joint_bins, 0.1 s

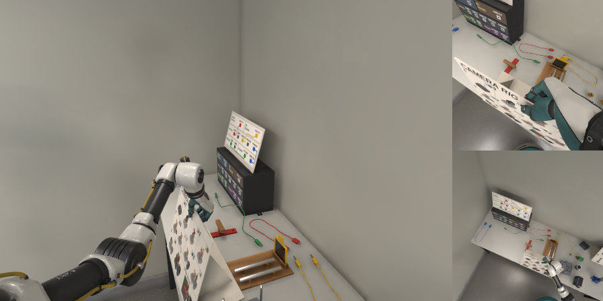R joints 61 -2 54 0 -89 57, 691 -181 260, 3 52 -85, 67 -64 -37, 0, tips 16 41 125, 20 54 125, 4 53 125, -12 52 120, -27 51 109. Torso joints 457. Base. Camera -138 -572 824, 90 28 -33, 29 -96 -2

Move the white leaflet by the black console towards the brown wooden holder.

131 130 120 129 133 127 0 128 128 128 128 128 128 128 128 128 128 128 128 128 128 128 128 128 128 128
